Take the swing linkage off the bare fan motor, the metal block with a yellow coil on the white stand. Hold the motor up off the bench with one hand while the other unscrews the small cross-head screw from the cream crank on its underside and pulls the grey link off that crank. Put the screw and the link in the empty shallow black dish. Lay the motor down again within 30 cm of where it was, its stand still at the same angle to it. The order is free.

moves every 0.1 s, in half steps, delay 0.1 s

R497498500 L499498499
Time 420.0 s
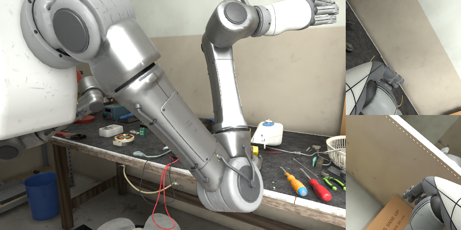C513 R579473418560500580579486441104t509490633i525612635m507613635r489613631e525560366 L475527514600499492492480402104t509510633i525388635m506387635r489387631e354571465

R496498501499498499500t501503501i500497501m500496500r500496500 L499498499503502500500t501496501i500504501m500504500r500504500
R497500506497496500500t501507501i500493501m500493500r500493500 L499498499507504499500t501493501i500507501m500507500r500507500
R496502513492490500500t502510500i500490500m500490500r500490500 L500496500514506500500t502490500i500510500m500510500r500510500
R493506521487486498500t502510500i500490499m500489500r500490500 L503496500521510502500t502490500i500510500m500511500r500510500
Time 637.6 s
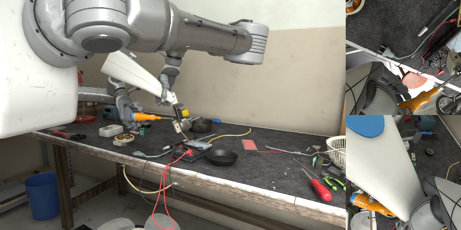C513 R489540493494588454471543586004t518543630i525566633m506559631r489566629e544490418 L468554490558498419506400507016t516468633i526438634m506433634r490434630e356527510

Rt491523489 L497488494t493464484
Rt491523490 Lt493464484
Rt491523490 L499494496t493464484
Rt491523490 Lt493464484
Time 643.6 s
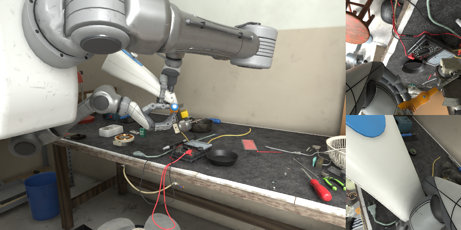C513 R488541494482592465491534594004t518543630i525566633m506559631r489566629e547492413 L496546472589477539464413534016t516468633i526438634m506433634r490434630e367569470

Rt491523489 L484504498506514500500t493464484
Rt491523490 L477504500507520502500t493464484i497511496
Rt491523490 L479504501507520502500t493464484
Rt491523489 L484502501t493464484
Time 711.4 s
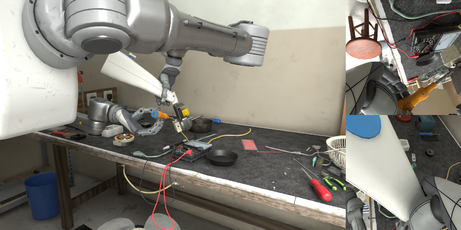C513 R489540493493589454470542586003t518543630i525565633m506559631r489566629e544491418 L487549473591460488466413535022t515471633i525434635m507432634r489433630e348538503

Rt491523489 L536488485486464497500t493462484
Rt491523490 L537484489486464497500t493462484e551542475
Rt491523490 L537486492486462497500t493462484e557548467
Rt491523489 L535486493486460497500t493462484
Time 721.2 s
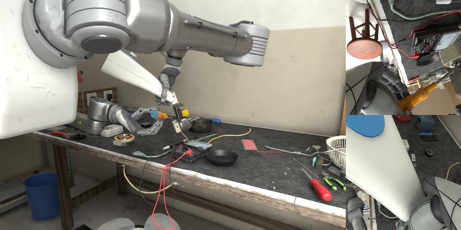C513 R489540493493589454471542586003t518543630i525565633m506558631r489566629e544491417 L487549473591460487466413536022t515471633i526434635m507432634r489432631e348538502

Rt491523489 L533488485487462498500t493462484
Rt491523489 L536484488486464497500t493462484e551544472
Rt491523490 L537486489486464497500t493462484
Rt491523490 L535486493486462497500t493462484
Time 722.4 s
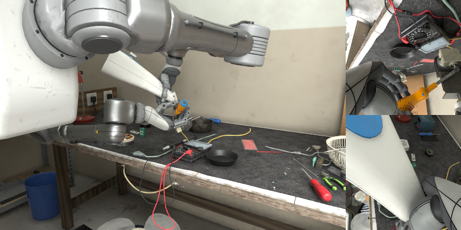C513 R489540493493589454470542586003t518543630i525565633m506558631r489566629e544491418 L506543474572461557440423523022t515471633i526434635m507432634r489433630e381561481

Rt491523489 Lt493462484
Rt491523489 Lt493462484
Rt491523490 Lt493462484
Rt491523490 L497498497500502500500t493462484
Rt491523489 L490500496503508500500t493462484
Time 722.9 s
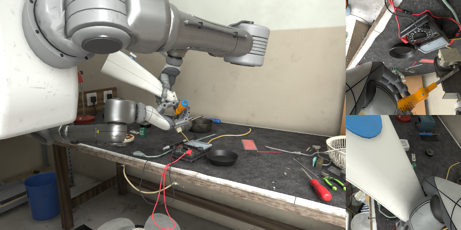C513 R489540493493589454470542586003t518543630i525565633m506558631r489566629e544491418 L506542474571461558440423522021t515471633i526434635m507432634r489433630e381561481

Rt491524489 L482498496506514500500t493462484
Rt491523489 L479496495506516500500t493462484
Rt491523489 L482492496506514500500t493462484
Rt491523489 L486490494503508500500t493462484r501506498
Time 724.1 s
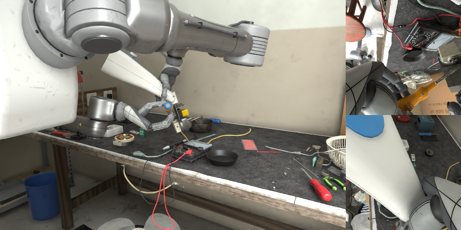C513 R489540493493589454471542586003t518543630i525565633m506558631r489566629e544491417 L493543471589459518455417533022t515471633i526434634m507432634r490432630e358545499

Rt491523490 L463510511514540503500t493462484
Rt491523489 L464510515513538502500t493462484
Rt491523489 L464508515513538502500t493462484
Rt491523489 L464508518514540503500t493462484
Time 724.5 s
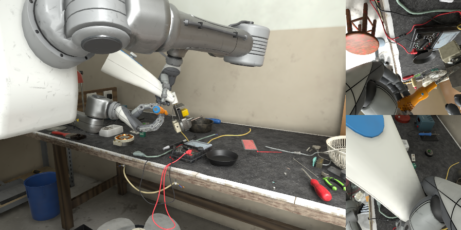C513 R489540493493589454471542586003t518543630i525565633m506558631r489566629e544491417 L486546472591460490466413536022t515471633i526434634m507432634r490432630e348536504

Rt491523490 L467506521516538502500t493462484
Rt491523490 L470506524516538502500t493462484
Rt491523490 L471506525514538503500t494462484
Rt491523489 L473504529514540503500t494462484
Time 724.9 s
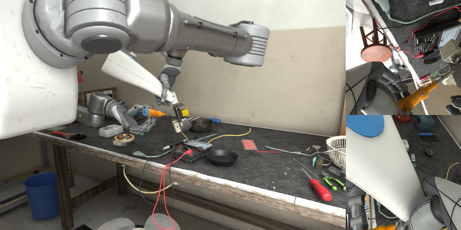C513 R489540493493589454471542586003t518543630i525565633m506558631r489566629e544491417 L479548475585464462477409535022t515471633i526434634m507432634r490432630e344528507

Rt491523489 L476504529514538503500t494462484e529458527
Rt491523490 L480504531514538503500t494462484
Rt491523490 L481504532514538503500t494462484
Rt491523490 L484502532514538503500t494462484
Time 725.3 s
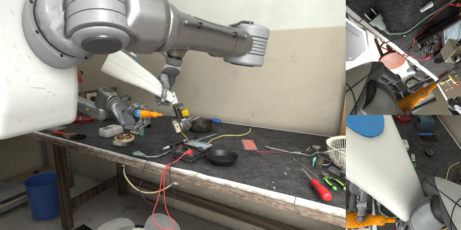C513 R489540493493589454471542586003t518543630i525565633m506558631r489566629e544491417 L473550481572470438488406531021t515471633i526434634m507432634r490432630e348519513

Rt491523489 L487500532514538503500t494462484
Rt491523489 L490500532514540503500t494462484
Rt491523490 L492500532514538503500t494462484
Rt491523490 L495500532514536503500t494462484
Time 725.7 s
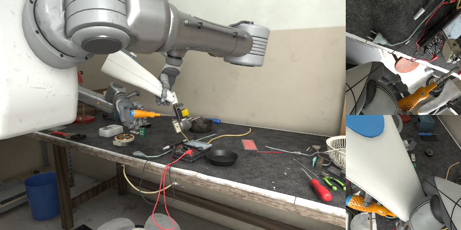C513 R489540493493589454471542586003t518543630i525565633m506558631r489566629e544491417 L470551486556477420497403526021t515471633i526434634m507432634r490432630e358513516

Rt491523490 L497500528511530503500t494462484
Rt491523489 L500498514507518502500t494462484
Rt491523489 Lt494462484
Rt491523490 Lt494462484
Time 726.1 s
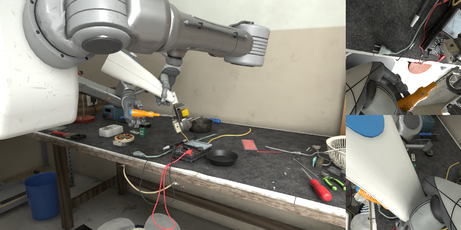C513 R489540494493589454471542586003t518543630i525565633m506558631r489566629e544491417 L468551493536485408504402518021t515471633i526434634m507432634r490432630e368509518

Rt491523490 Lt494462484
Rt491523490 L499498499t494462484
Rt491523489 L499498501499502501500t494462484
Rt491523489 L497498503499504501500t494462484
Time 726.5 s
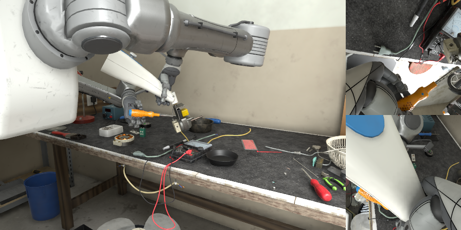C513 R489540493493589454471542586003t518543630i525565633m506558631r489566629e544491417 L468551492536485408504402517021t515471633i526434635m507432634r490432630e369509518

Rt491523490 L497498503500504503500t494462484
Rt491523490 L499498501500504503500t494462484
Rt491523490 Lt495462484
Rt491523489 L500500497t495462484m499510497
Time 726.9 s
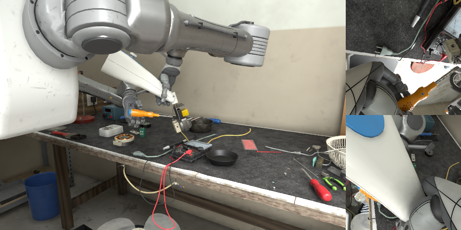C513 R489540493493589454471542586003t518543630i525565633m506558631r489566629e544491417 L467552494534485407506402518021t515471633i526434635m507432634r490432630e371509518

Rt491523489 L500500497t495462484
Rt491523490 L500500497t495462484
Rt491523490 Lt495462484i496516494
Rt491523490 Lt495462484
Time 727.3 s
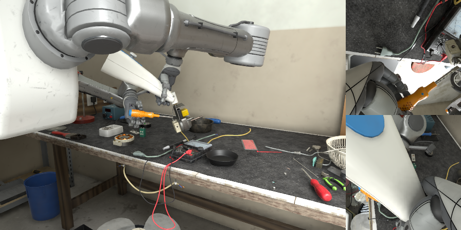C513 R489540493493589454471542586003t518543630i525565633m506558631r489566629e544491417 L468552494533485407506402518022t515470633i526434635m507431634r490432630e371509518

Rt491523489 Lt495462484i497516494
Rt491523489 Lt495462484
Rt491523490 L499498496t495462484
Rt491523490 L499502496500498497500t495462484
Rt491523490 L500504494501498496500t495462484
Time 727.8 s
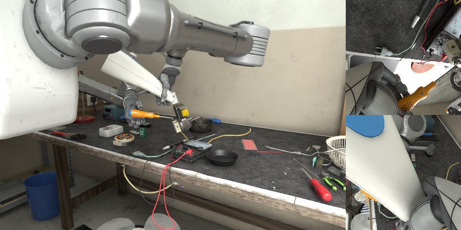C513 R489540493493589454471542586003t518543630i525565633m506558631r489566629e544491417 L468552494533485407506402518022t515470633i525434635m507431634r490432630e371510518

Rt491523489 Lt495462484
Rt491523489 L500500497t495462484
Rt491523490 L501500499t495462484
Rt491523490 L500500497t495462484
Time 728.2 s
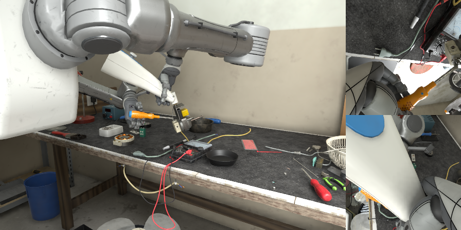C513 R489540493493589454471542586003t518543630i525565633m506558631r489566629e544491417 L468553494534485407504402517022t515470633i525434635m507431634r490432630e371510518

Rt491523490 L500500497t495462484
Rt491523489 L500500497t495462484
Rt491523489 Lt494462484
Rt491523490 Lt494462484
Rt491523490 Lt494462484
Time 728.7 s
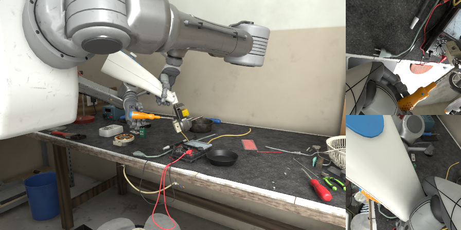C513 R489540493493589454471542586003t518543630i525565633m506558631r489566629e544491417 L468554494534485407504402517022t515470633i525434635m507431634r490432630e371511518

Rt491523490 Lt494462484
Rt491523489 L500498494500496500500t494462484
Rt491523489 L502500487497488500500t494462484
Rt491523489 L503500477493480498500t494462484e472512497
Rt491523490 L503500469490472498500t494462484
Rt491523490 L505498465487468498500t494462484
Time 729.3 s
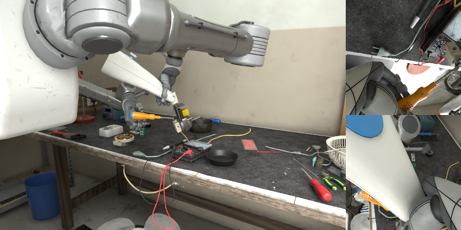C513 R489540493493589454471542586003t518543630i525565633m506558631r489565629e544491417 L469554492540483410502402520022t515470633i525434635m507431634r490432630e367512517

Rt491523490 L508496462487464498500t494462484m500510496
Rt491523489 L510496459486462497500t494462483r499506498
Rt491524489 L513496459486462497500t494462484
Rt491524489 L518494461486462497500t495461484
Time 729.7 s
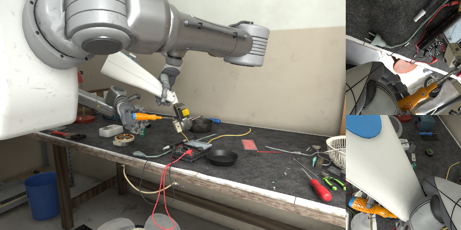C513 R489540493493588454470542586003t518543630i525565633m506558631r489566629e544491418 L471554485560475424494404527021t515471633i525434635m507432634r490433630e356517515

Rt491523489 L519492465487462498500t494461484
Rt491523489 L520494464486462497500t494461484
Rt491523489 L522492465486462497500t494461484
Rt491523489 L526492466486464497500t494461483i498515495
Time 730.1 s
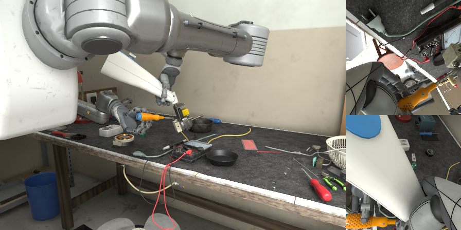C513 R489540493493588454470542586003t518543630i525565633m506558631r489566629e544491418 L476552479577468446484407533021t515471634i525434634m507432634r489433630e348525510

Rt491523489 L527490471486464497500t494461483
Rt491523490 L529490472486462497500t494461483
Rt491523490 L530488474487462496500t495461483
Rt491523489 L531488475487462496500t494461483m499509497
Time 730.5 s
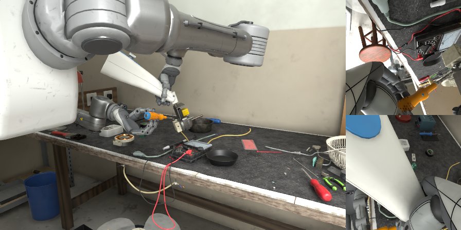C513 R489540493493588454470542586003t518543630i525565633m506558631r489566629e544491418 L482551475588462471473411536021t515471634i525435635m507432634r489433630e346533505

Rt491524489 L534488478486462497500t494461483
Rt491524489 L534488481486462497500t494461483
Rt491523489 L537486484487462496500t494461483e543552467
Rt491523489 L537486486487462496500t494461483e549556461
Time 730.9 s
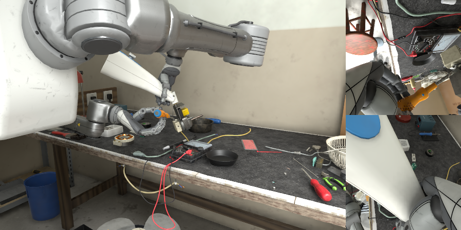C513 R489540493493589454470542586003t518543630i525565633m506558631r489566629e544491418 L489548472591458498462415535021t515471634i525435635m507432634r489433630e351542500

Rt491523489 L537486489486462497500t494461483i498515494e556556457
Rt491523489 L537486492486462497500t494461483
Rt491523490 L537484495486462497500t494461483
Rt491523490 L537484498487462496500t494461483r500505499
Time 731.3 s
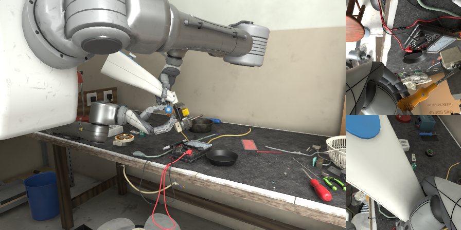C513 R489540493493589454470542586003t518543630i525565633m506558631r489566629e544491418 L496546471587458526451419531021t515471634i525435635m507432634r489433630e361553492

Rt491523489 L537486501489462497500t494461483
Rt491523489 L534486503489464497500t494461483
Rt491523489 L527486505489470497500t494461483
Rt491523490 L520490503492478497500t494461483
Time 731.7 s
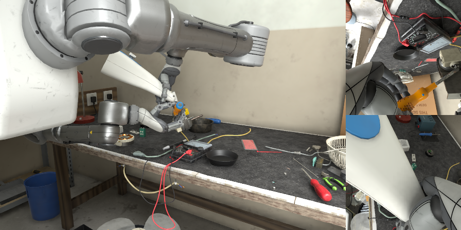C513 R489540493493589454470542586003t518543630i525565633m506559631r489566629e544491418 L504543473576459550442422524021t515471634i525435635m507432634r489433630e375562481

Rt491523490 L508494500496488499500t494461483
Rt491523490 Lt494461483
Rt491523489 Lt494461483
Rt491523489 Lt494461483
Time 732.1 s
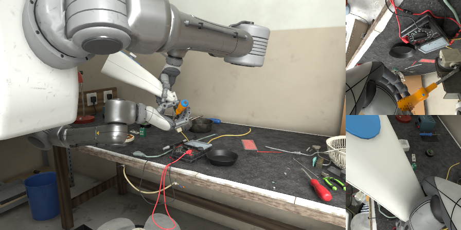C513 R489540493493589454470542586003t518543630i525565633m506559631r489566629e544491418 L506543474571461559440423521021t515471634i525435635m507432634r489433630e381564476

Rt491523489 L496498499501500499500t494461483
Rt491523490 L490498498503508500500t494461483
Rt491523490 L485498496506514500500t494461483
Rt491523490 L480496494506514500500t494461483
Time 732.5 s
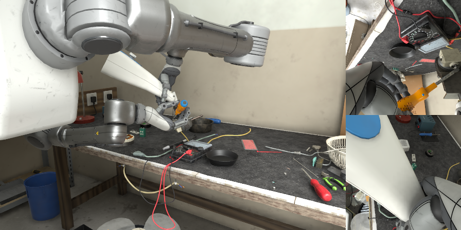C513 R489540493493589454470542586003t518543630i525565633m506559631r489566629e544491418 L505543474572460557440423522021t515471634i526434635m507432634r489433630e379564477

Rt491523489 L480494494504512501500t494461483
Rt491523489 L485490496503510500500t494461483i497516494
Rt491523489 L485490496504510501500t494462484r501506498
Rt491523490 L477494494507518502500t494462484
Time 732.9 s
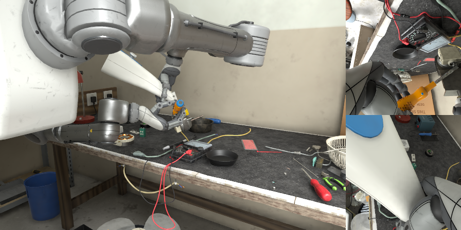C513 R489540493493589454470542586003t518543630i525565633m506559631r489566629e544491417 L503542473577459550443422525022t515470633i526434635m507431634r489432631e374561482

Rt491523490 L469498494510528502500t494462484i498517494
Rt491523490 L462504495513534502500t494462484
Rt491523489 L459510498513538502500t494462484
Rt491523489 L460510502514538503500t494462484
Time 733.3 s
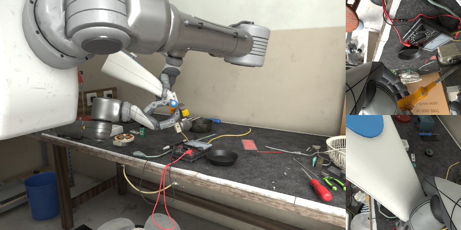C513 R489540493493589454471542586003t518543630i525565633m506559631r489566629e544491417 L497542471585458533448420530022t515470633i525434635m507431634r490432631e365554491

Rt491523490 L460510505514538503500t494462484
Rt491523490 L460508508514540503500t494462484
Rt491523490 L460510511514540503500t494462484
Rt491523489 L463508514514538503500t494462484
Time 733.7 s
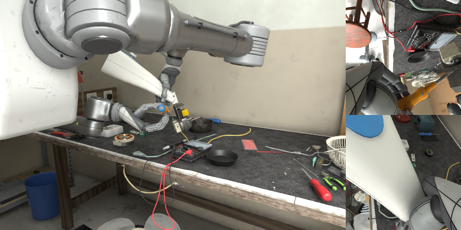C513 R489540493493589454471542586003t518543630i525565633m506558631r489566629e544491417 L490545471591458505459416535022t515470633i525434635m507431634r490432631e352543500

Rt491523489 L466510517514538503500t494462484
Rt491523490 L466508519514540503500t494462484
Rt491523490 L469506522514540503500t494462484
Rt491523490 L470506524514538503500t494462484
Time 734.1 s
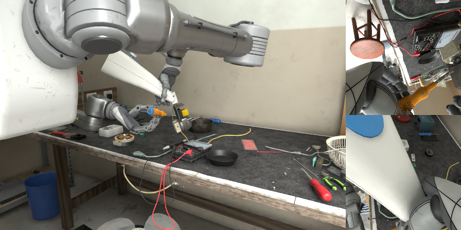C513 R489540493493589454471542586003t518543630i525565633m506558631r489566629e544491417 L482547473589461477470412536022t515470633i525434635m507431634r490432631e345532505

Rt491523489 L471506525514538503500t494462484
Rt491523489 L473504527514540503500t494462484
Rt491523490 L476504529514540503500t494462484
Rt491523490 L477504531514538503500t494462484e536458526
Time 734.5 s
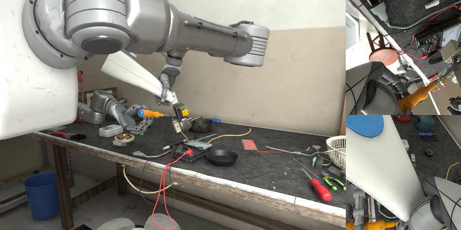C513 R489540493493589454471542586003t518543630i525565633m506558631r489566629e544491417 L476549478580466451482408534021t515470633i525434635m507431634r490432631e345523510

Rt491523490 L480504531514538503500t494462484e544460525
Rt491523489 L484502532514538503500t494462484e553466523
Rt491523489 L487502532514540503500t494462484e559472521
Rt491523490 L490500535514540503500t494462484e569472519
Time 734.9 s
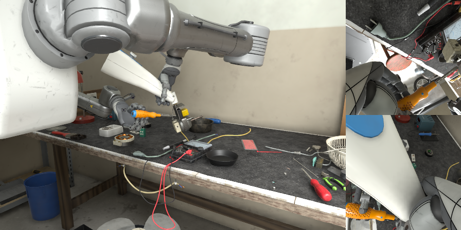C513 R489540493493589454471542586003t518543630i525565633m506558631r489566629e544491417 L471550484564473428493405529021t515470633i525434635m507431634r490432631e352515515

Rt491523490 L491500534514538503500t494462484
Rt491523490 L495498532513536502500t494462484
Rt491523490 L497498525510530502500t494462484
Rt491523489 L500496514507518502500t494462484
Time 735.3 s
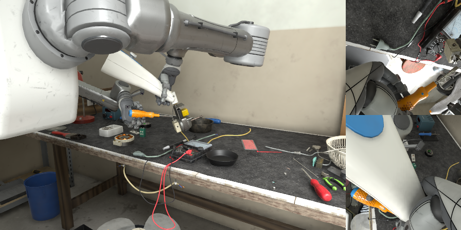C513 R489540493493589454471542586003t518543630i525565633m506558631r489566629e544491417 L468551490544481412501402521021t515470633i525434635m507431634r490432631e364510518

Rt491523489 Lt494462484
Rt491523490 Lt494462484
Rt491523490 L499498496t494462484
Rt491523490 Lt494462484
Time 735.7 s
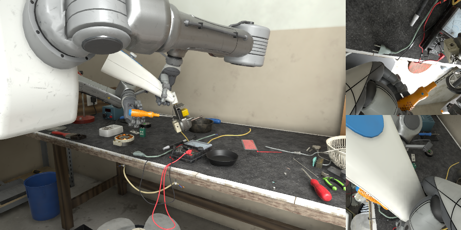C513 R489540493493589454471542586003t518543630i525565633m506558631r489566629e544491417 L468551492537484408503402518021t515470633i525434635m507431634r490432631e368508519

Rt491523489 L499500499t494462484
Rt491523489 L499500501t494462484
Rt491523490 L499498499500498500500t494462484
Rt491523490 L500498497t494462484
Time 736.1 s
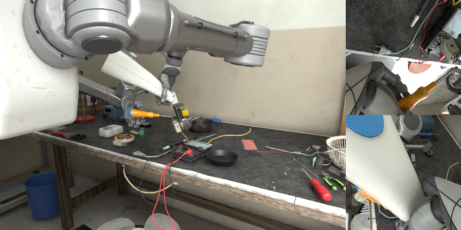C513 R489540493493589454471542586003t518543630i525565633m506558631r489566629e544491417 L468552493537484408503402518021t515470633i525434635m507431634r490432631e368508519

Rt491523490 L500500497t494462484
Rt491523489 Lt494462484
Rt491523489 L500502497t494462484
Rt491523490 Lt494462484
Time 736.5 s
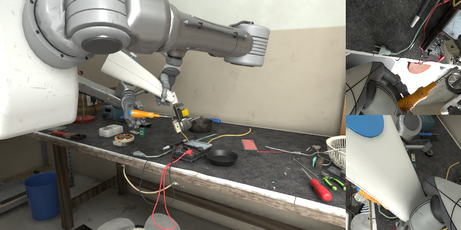C513 R489540493493589454471542586003t518543630i525565633m506558631r489566629e544491417 L468552493537484409503402519021t515470633i525434635m507431634r490432631e368509518

Rt491523490 Lt494462484
Rt491523490 Lt494462484
Rt491523489 Lt494462484
Rt491523489 Lt494462484
Rt491523490 Lt494462484
Rt491523490 L499498496t494462484
Rt491523490 L499500496500498500500t494462484
Rt491523490 L500502497t494462484
Rt491523489 Lt494462484
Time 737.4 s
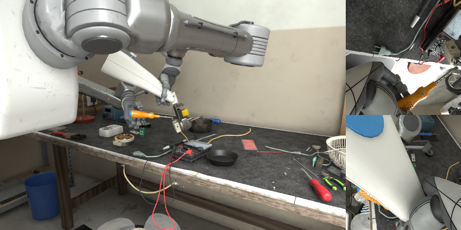C513 R489540493493589454471542586003t518543630i525565633m506558631r489566629e544491417 L468553493538484409503402519021t515470633i525434635m507431634r490432631e368509518

Rt491523489 L500500497t494462484
Rt491523490 L500500497t494462484
Rt491523490 L501502496t494462484
Rt491523490 Lt494462484
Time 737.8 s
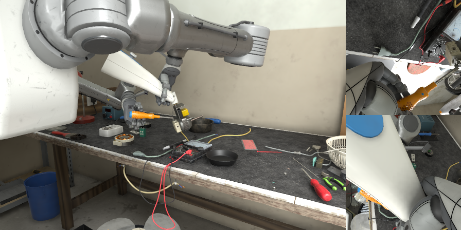C513 R489540493493589454471542586003t518543630i525565633m506558631r489566629e544491417 L468553493538484409503402519021t515470633i525434635m507431634r490432631e368510518

Rt491523489 L500500497t494462484i497516494
Rt491523489 L499500499t494462484r499507497
Rt491523490 Lt494462484
Rt491523490 Lt494462484
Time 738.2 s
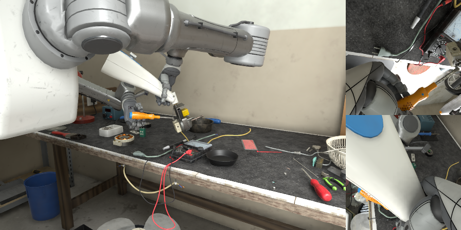C513 R489540493493589454471542586003t518543630i525565633m506558631r489565629e544491417 L468554493538484409503402519022t515470633i525434635m507431634r490432631e369510518

Rt491523490 Lt494462484
Rt491523489 Lt494462484r500506498
Rt491523489 Lt494462484
Rt491523490 L499494496t494462484
Rt491523490 L497492494t493462484
Rt491523490 L499492496t493462484
Rt491523489 Lt493462484
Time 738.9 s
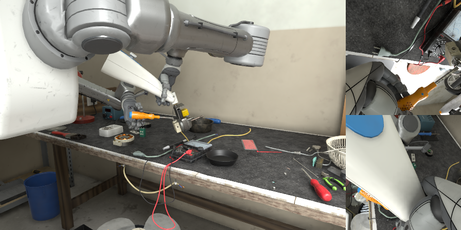C513 R489540493493589454471542586003t518543630i525565633m506558631r489566629e544491417 L468553493538484409502402519021t515470633i524434635m507431634r489432630e368510518

Rt491523489 Lt493462484
Rt491523490 Lt493462484
Rt491523490 L500500497t493462484
Rt491523490 Lt493462484
Rt491523489 L500502497t493462484
